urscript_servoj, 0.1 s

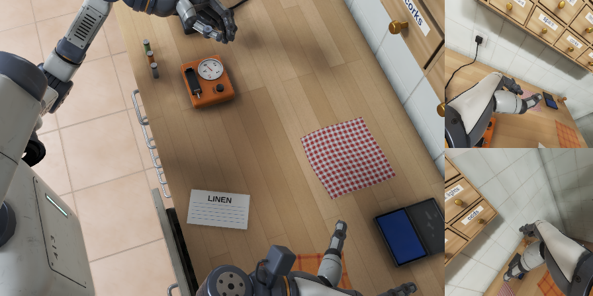R joints 131 56 -124 135 -146 80 0, 506 -180 323, 83 41 -37, 43 -90 -4, 96, tips 15 -12 123, 21 106 124, 4 106 125, -13 107 122, -28 104 102. L joints 5 38 36 112 82 -77 43, 442 293 240, 32 -85 -42, -94 -35 1, 25, tips 60 -31 117, 21 -67 125, 4 -74 125, -13 -68 122, -31 -91 109. Torso joints 601. Camera 268 -234 981, 13 39 -91, 95 -32 0
servoj([2.2941, 0.9786, -2.1661, 2.3612, -2.5495, 1.3896, -0.0053]) # right
rq_move(0) # right
set_thumb([0.015, -0.012, 0.123]) # right
set_index([0.021, 0.106, 0.124]) # right
set_middle([0.004, 0.106, 0.125]) # right
set_ring([-0.013, 0.107, 0.122]) # right
set_little([-0.028, 0.104, 0.102]) # right
servoj([0.0882, 0.6684, 0.6324, 1.9577, 1.4368, -1.3379, 0.7565]) # left
rq_move(190) # left
set_thumb([0.060, -0.031, 0.117]) # left
set_index([0.021, -0.067, 0.125]) # left
set_middle([0.004, -0.074, 0.125]) # left
set_ring([-0.013, -0.068, 0.122]) # left
set_little([-0.031, -0.091, 0.109]) # left
set_torso([0.601])

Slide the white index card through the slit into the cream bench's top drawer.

servoj([2.2835, 0.9765, -2.1774, 2.3651, -2.5693, 1.3909, 0.0103]) # right
servoj([0.0782, 0.6584, 0.6326, 1.9551, 1.4350, -1.3318, 0.7409]) # left
rq_move(191) # left
set_thumb([0.068, -0.032, 0.113]) # left
set_ring([-0.013, -0.067, 0.122]) # left
set_little([-0.030, -0.088, 0.110]) # left
set_torso([0.623])
